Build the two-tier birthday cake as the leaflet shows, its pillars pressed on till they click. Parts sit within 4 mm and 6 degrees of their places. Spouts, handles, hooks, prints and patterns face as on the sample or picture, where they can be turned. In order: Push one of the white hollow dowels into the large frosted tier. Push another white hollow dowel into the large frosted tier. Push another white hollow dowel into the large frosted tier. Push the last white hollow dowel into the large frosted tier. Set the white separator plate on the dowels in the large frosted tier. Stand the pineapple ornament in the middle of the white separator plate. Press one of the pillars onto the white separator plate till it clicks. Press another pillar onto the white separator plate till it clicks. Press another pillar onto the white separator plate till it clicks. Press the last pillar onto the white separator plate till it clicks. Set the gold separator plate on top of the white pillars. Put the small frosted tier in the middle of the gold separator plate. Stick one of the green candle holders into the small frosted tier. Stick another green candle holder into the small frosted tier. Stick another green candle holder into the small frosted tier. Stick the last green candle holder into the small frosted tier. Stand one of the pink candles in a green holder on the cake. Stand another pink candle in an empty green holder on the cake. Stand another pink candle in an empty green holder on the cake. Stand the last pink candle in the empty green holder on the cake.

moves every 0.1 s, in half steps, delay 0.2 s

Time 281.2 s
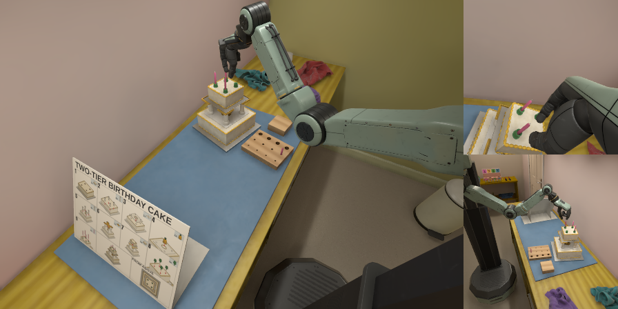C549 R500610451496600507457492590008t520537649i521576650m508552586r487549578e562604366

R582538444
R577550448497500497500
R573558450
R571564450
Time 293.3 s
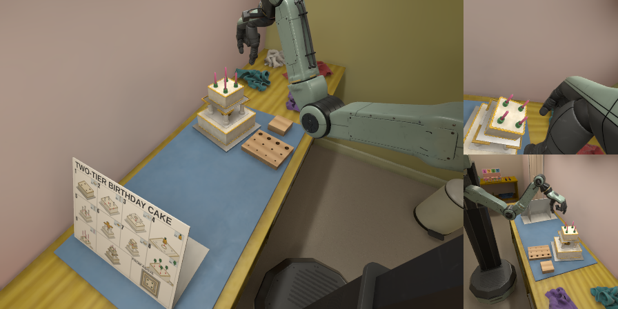C549 R515592448496600506457493590039t520516648i520596650m507552589r487548580e566601371

done
